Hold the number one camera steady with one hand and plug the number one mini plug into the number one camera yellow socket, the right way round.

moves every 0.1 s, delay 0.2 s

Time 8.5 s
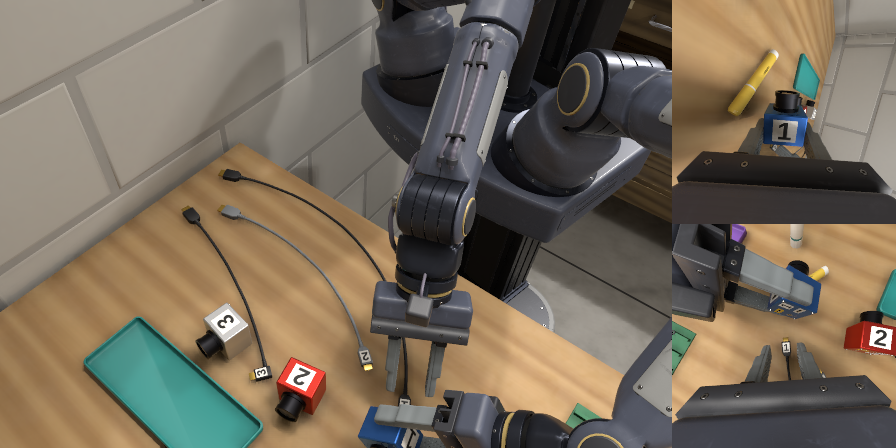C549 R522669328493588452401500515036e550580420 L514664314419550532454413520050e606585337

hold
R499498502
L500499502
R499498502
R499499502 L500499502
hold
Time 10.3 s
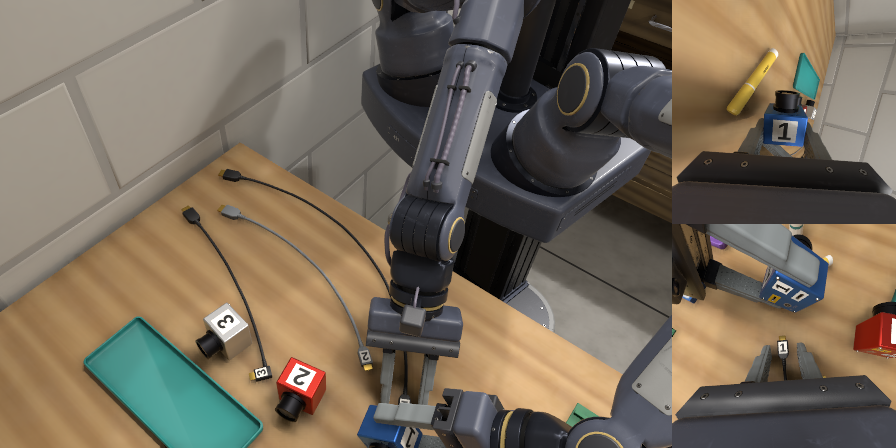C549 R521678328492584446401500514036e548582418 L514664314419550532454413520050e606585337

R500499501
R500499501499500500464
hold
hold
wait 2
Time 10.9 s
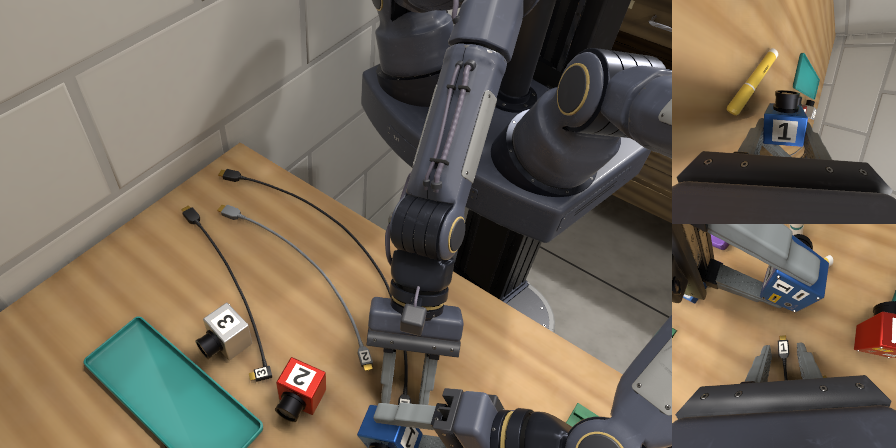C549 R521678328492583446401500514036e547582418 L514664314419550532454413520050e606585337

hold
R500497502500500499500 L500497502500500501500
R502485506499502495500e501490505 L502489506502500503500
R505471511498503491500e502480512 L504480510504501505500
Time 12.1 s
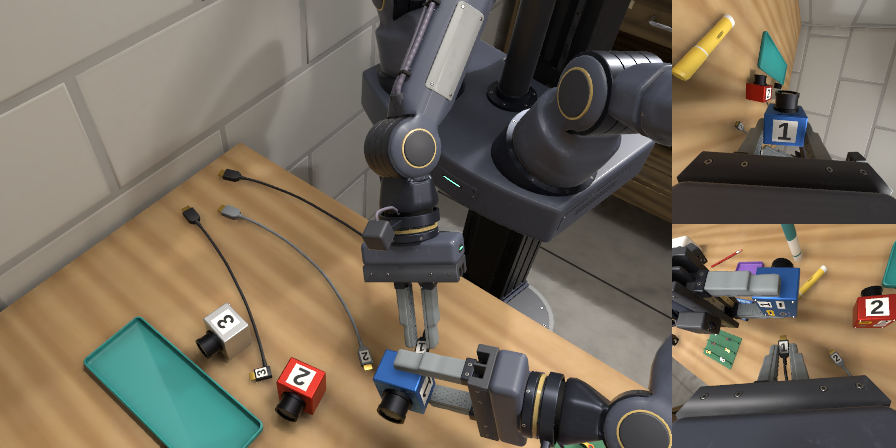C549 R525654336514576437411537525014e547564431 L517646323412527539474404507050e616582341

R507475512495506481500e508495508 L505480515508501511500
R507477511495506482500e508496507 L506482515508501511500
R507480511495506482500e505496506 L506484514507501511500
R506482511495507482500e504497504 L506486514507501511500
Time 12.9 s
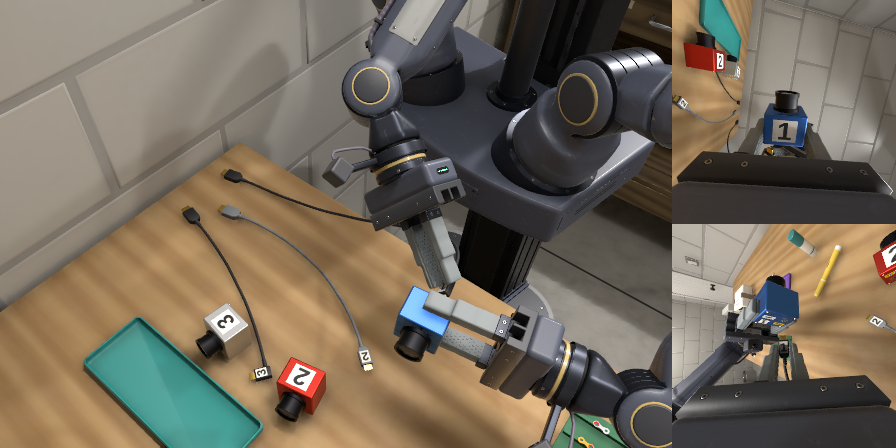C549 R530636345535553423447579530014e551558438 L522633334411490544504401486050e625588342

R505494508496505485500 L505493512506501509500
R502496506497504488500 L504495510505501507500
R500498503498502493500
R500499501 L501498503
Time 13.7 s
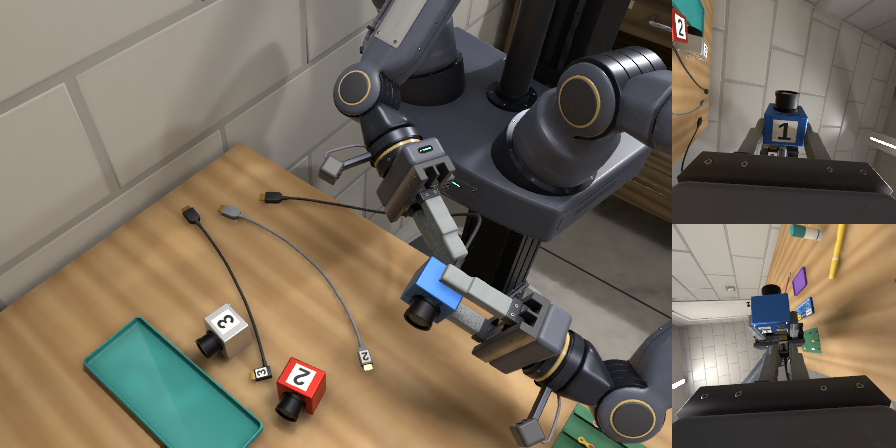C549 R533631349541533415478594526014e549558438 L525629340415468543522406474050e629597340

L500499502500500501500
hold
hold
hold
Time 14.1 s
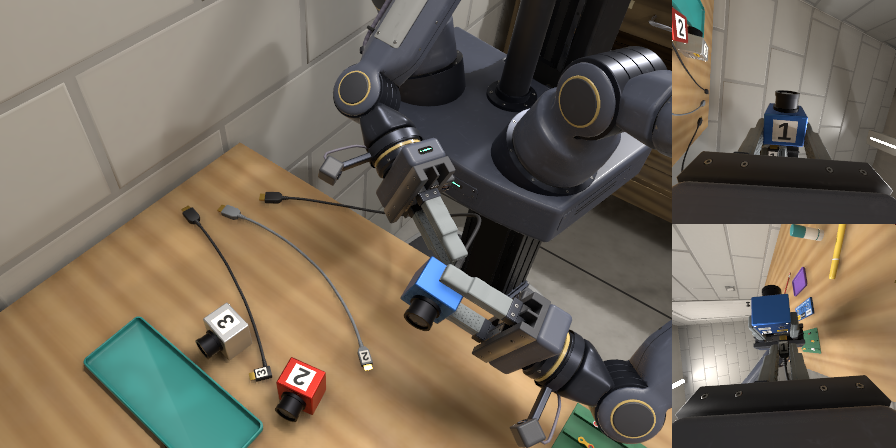C549 R533631348541534415478594527014e549558438 L525629340416468543522406474050e629597340

R499500499500501500500
R499500497500502501500
R499500497
R499499498
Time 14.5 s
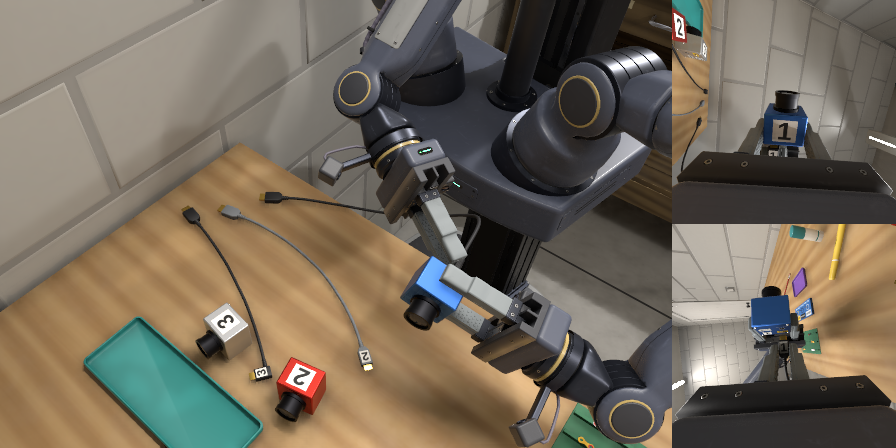C549 R532632348540534415478594527014e550558438 L525629340416468543523406474050e629597340

R498500499
R499499499
R499498500
hold
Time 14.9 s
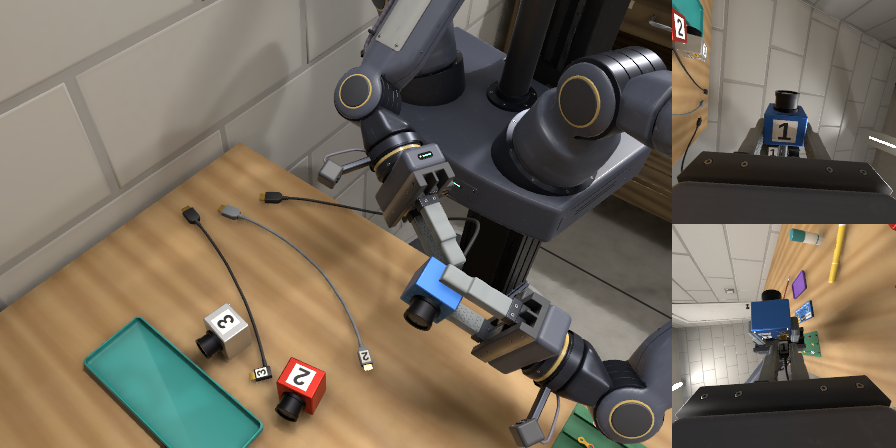C549 R532632346539534414478594527014e550559437 L525629340416468543523406474050e629597340

R499500501
R499502501
R498501499
R497500497
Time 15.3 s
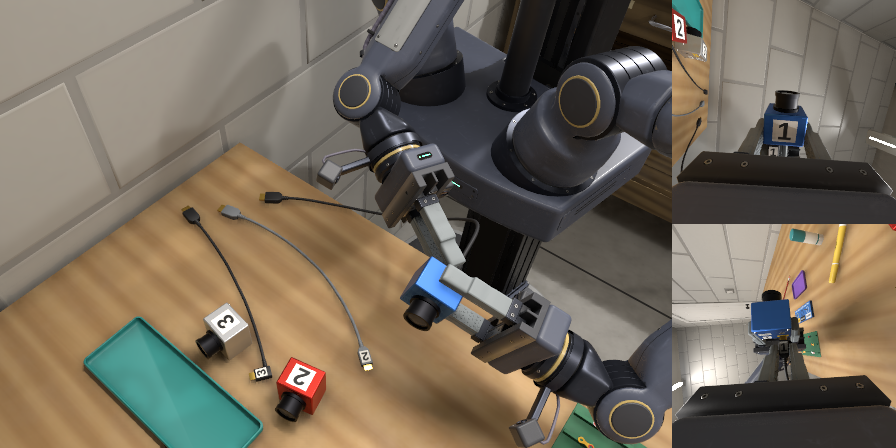C549 R532632346539534415478594527014e550559437 L525629340416468543523406474050e629597340

R497499497
hold
hold
R497500497
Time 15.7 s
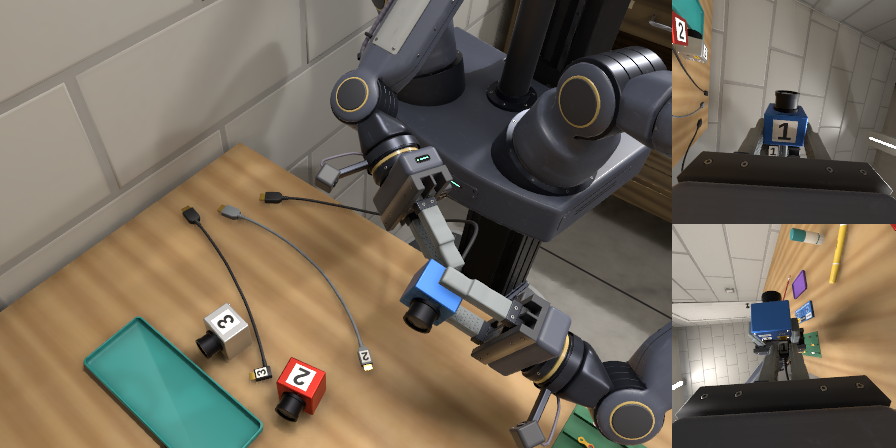C549 R531632345540534415478594527014e549559436 L525629339415468542523406474050e629598340

R496500495
R495500495
R495500494
R494500494
R494500494
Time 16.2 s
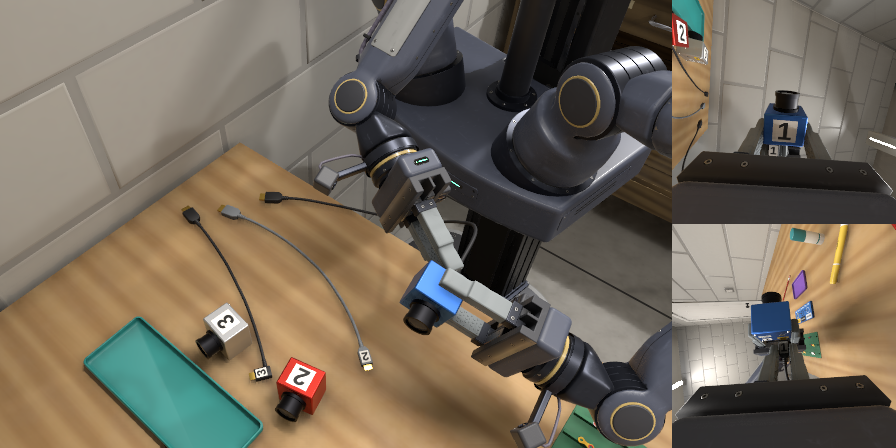C549 R531632345541534415478594527014e549560436 L525629339415468542523406474050e629598340

R495500495
hold
R498499499
R500499503
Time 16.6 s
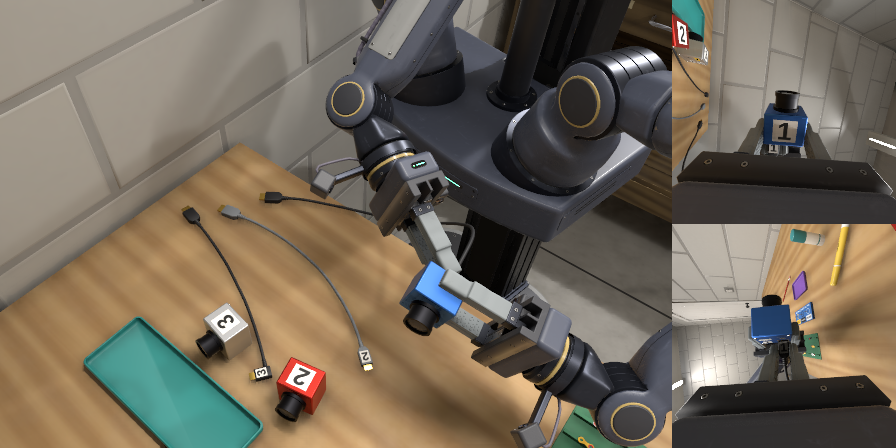C549 R530632343541534415478594527014e548560435 L525629339415468541523406474050e629598340

R501499505
R502499505
R502499504
hold
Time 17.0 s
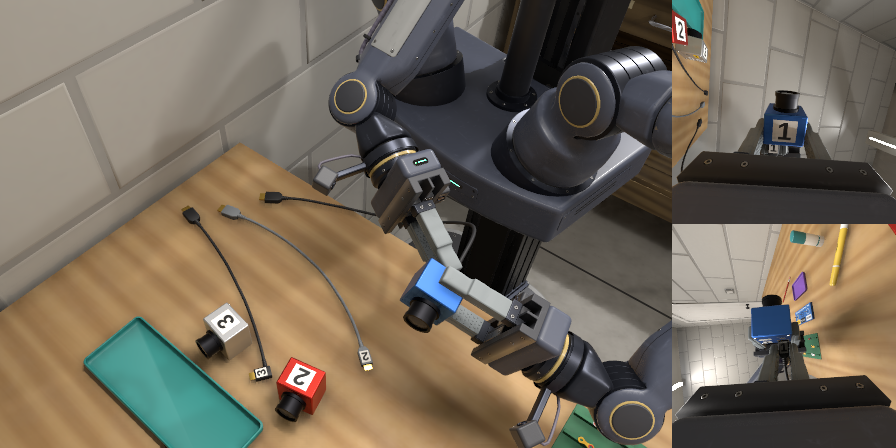C549 R531632344539534415478594527014e549560436 L525629340415468542523406474050e629597340

hold
hold
R501499503500500500521
hold
hold
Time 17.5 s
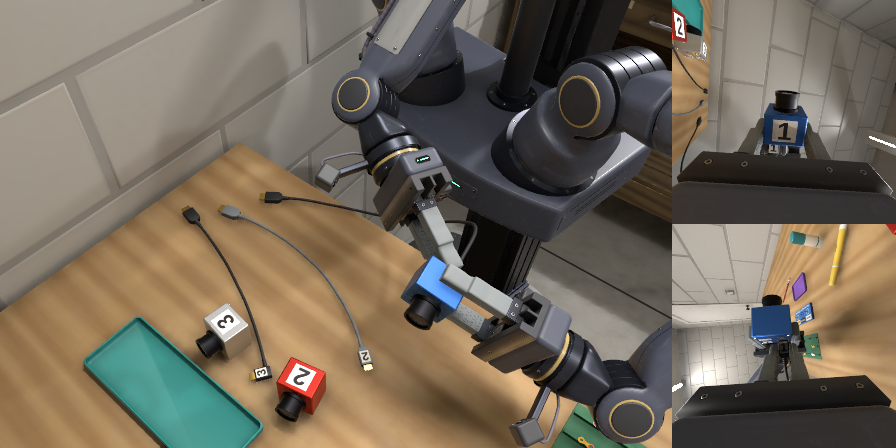C549 R531632345539534414478594527014e550560436 L525629340416468543523406473050e629597340

R501499502
hold
hold
hold
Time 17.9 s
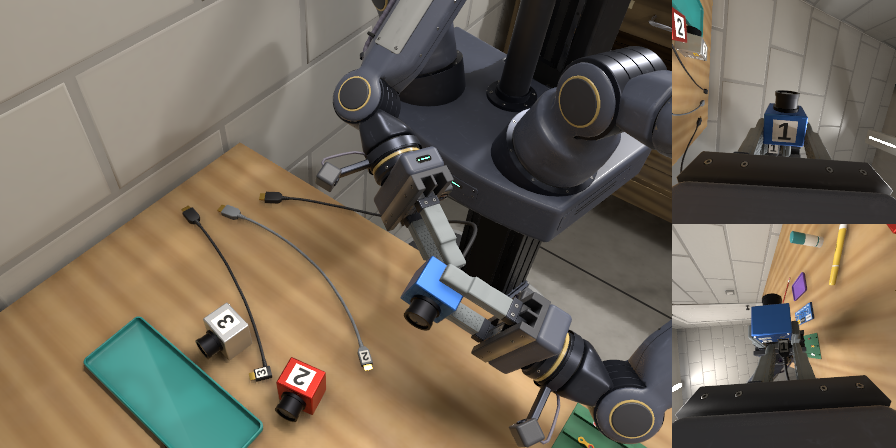C549 R531632345539534414478594527031e550559436 L525629340416468543523406474050e629597340

hold
R498497505
R496493512501499502500 L500499501500500499500
R494489519502499504500 L500500501498500497500
R493484524503499506500e500482523 L499501501496501495500
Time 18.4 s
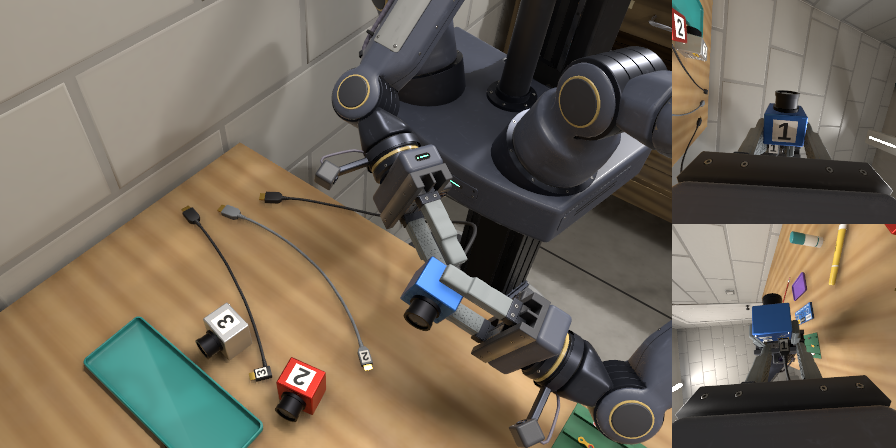C549 R531631346539534414477594527035e550559437 L525629340416468543523406474050e629597340

R494481526505499509500 L499502500494501492500
R494477528508498513500 L498503499492501488500
R495475528509498515500 L499504499490501486500
R495474529509498515500e509482541 L499505499489501485500
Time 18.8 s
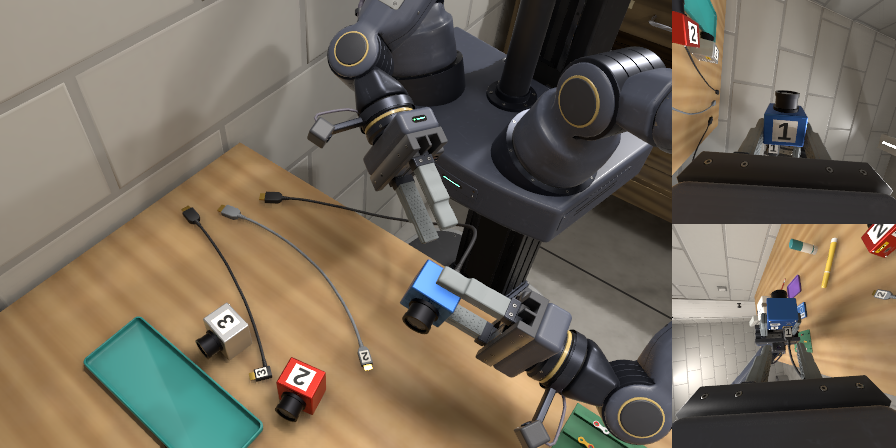C549 R528625356536543417467589532035e550552446 L525630339414478545513403479050e628593341

R495476526508498514500e505484539 L498507498488501484500
R495480522507498511500e501488532 L498508498488502484500
R497487515505499508500e499493522 L498509497489502484500
R499493507 L498509497489501484500
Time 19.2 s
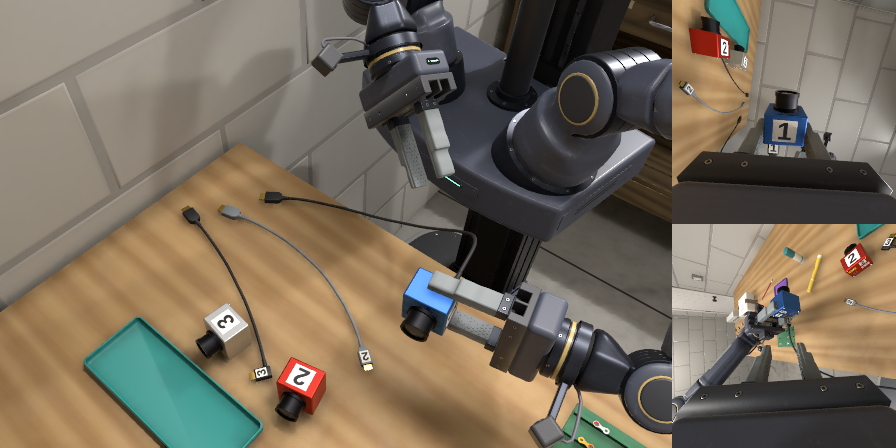C549 R526615366528559425449576541035e554545463 L524633338413505548491400495050e624581345

R500497503501500502500 L498510497488501484500
L499511498488501484500
L499512498489502484500
L499513498489502484500
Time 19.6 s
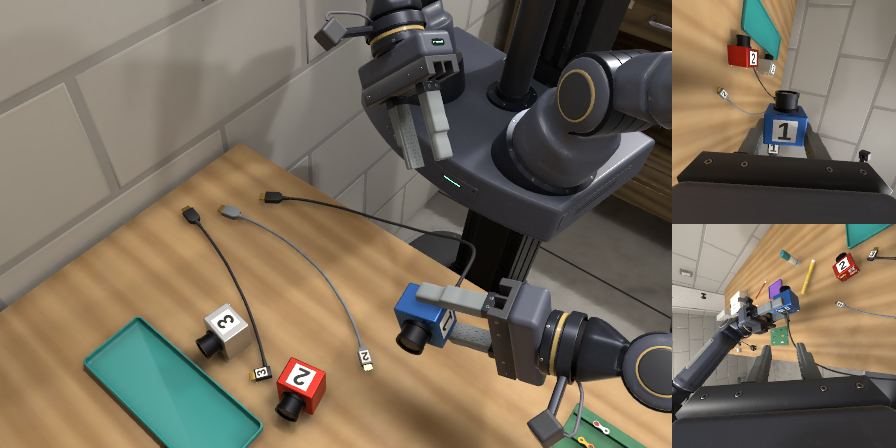C549 R525613369525564427445571543035e553543469 L523637337418532547469406511050e618571349

L499513497488501484500
L499514497488501484500
L499514498488501484500
L499515497489501484500
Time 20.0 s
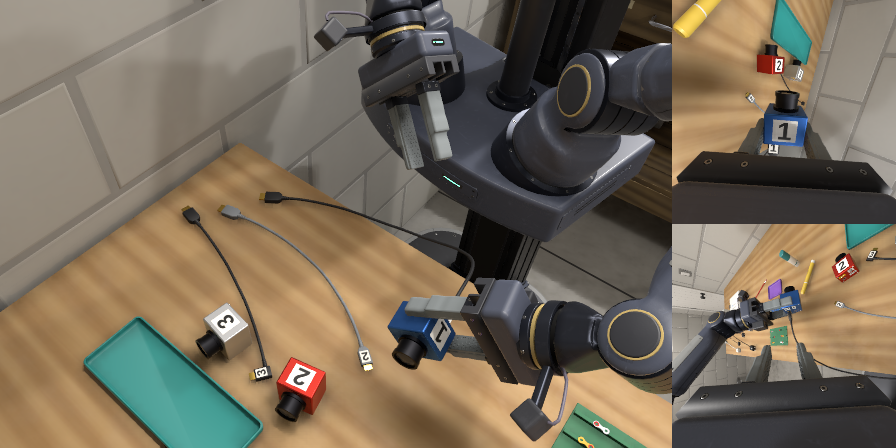C549 R525613369525564427445571543035e554543469 L523643335429558541449418526050e612564353

L500516497489502484500
L500516497489502485500
L499516497488501484500
L499517497488501484500
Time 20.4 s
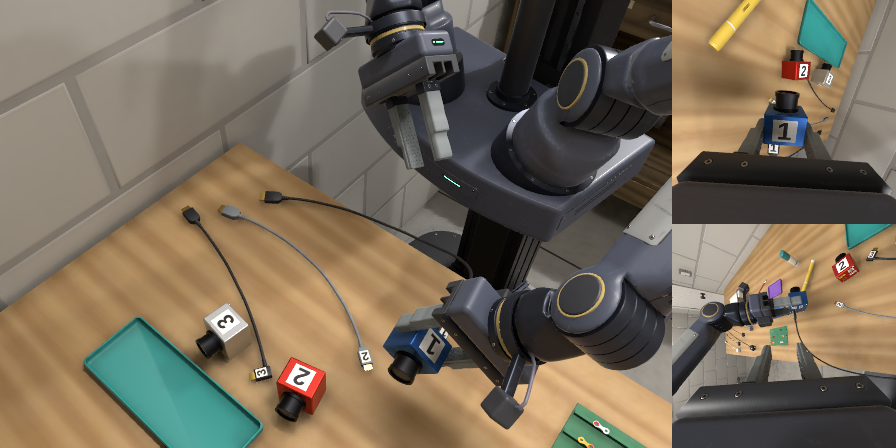C549 R525613369525564427445571543035e554543469 L522651333446578532433437539050e605560355

L499518497488502484500
L499519497488502484500
L499518497488501484500
L499518498489501484500
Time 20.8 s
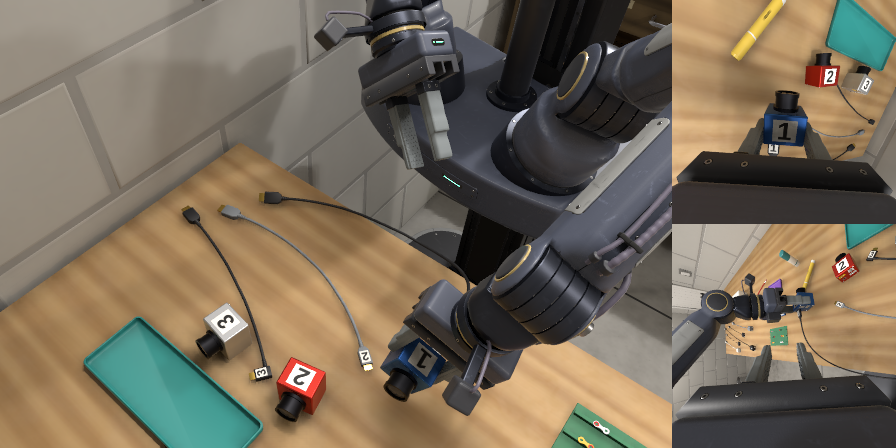C549 R525613369525564427445571543035e554543469 L522658331466592519422461550050e595557356

L500519498489501485500
L500519498490501487500
L500518498492501489500
L500517499494501492500
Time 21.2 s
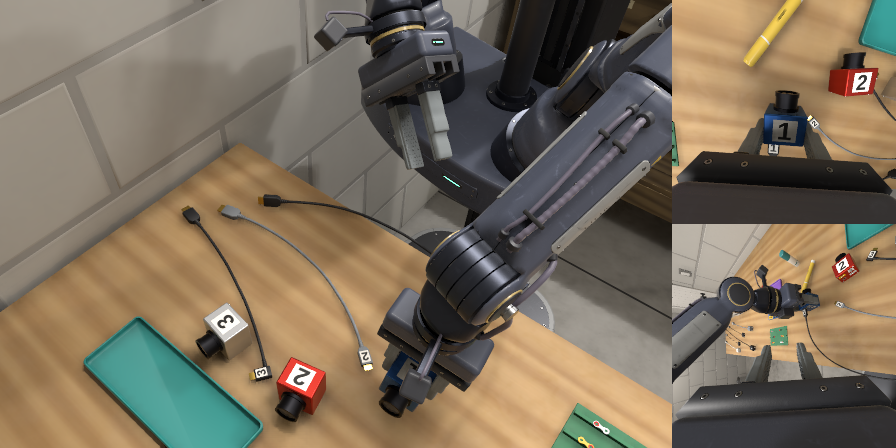C549 R525613369525564427445571543035e554543469 L522667330487599504417487555050e583557357

L500515500496501495500
L500511501
L500506501
hold
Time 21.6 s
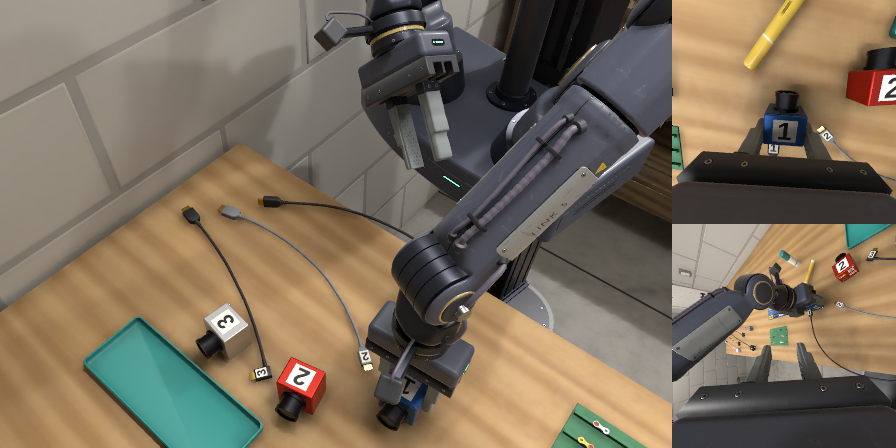C549 R525613369525564427445571543035e554543469 L521674329498600497417500556050e573560357

L500500502
hold
hold
L500500501500500500528
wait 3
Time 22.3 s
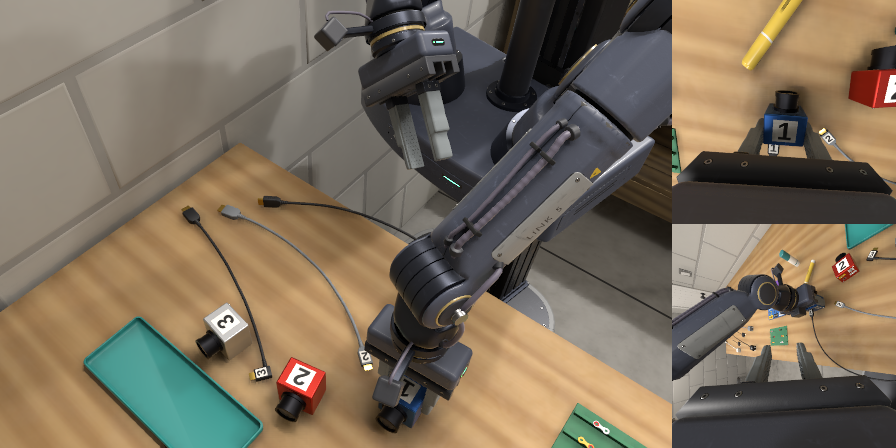C549 R525613369525564427445571543035e554543469 L521675329498600496417500556050e572561356

hold
hold
L501491502
L500479502e510493504
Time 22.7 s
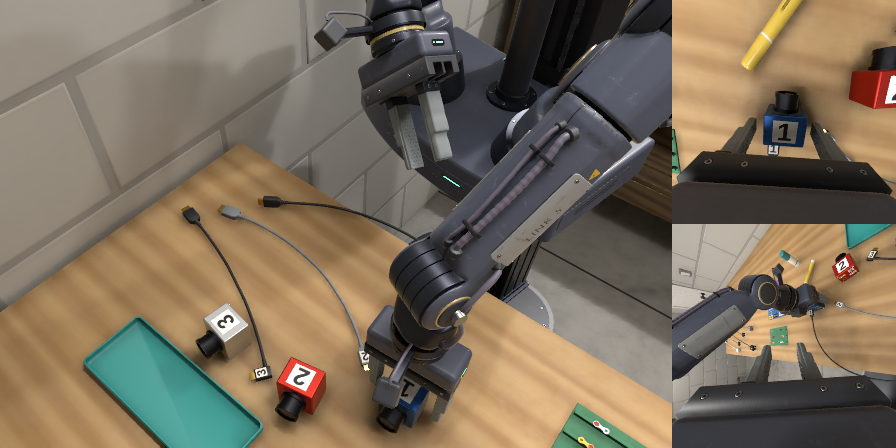C549 R525613369525564427445571543035e554543469 L521676329498600497417500556078e571561356

L500467502
L500459501
L500461501
L500467501
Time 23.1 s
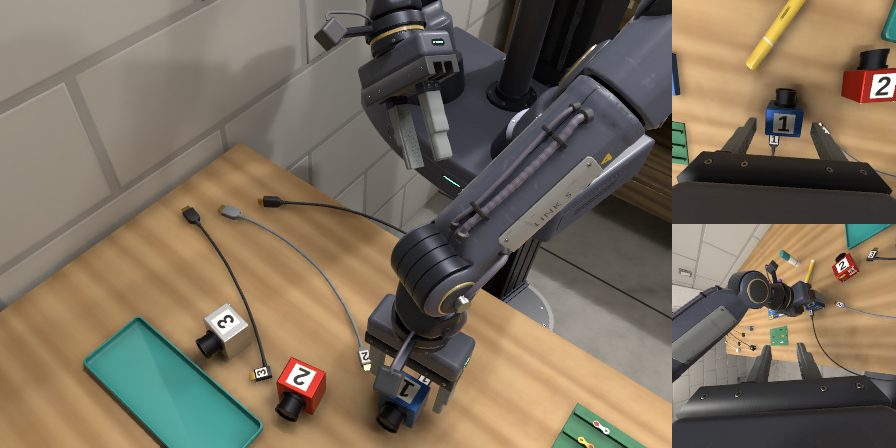C549 R525613369525564427445571543035e554543469 L521668329498600496417500556078e575558358

L500479501
L500488502
L500496502
hold
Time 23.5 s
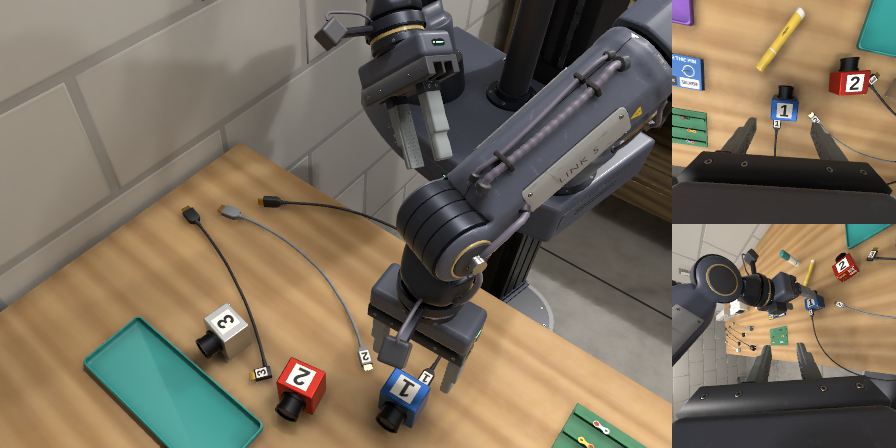C549 R525613369525564427445571543035e554543469 L521655329498600496417500556078e580553363

hold
hold
hold
hold
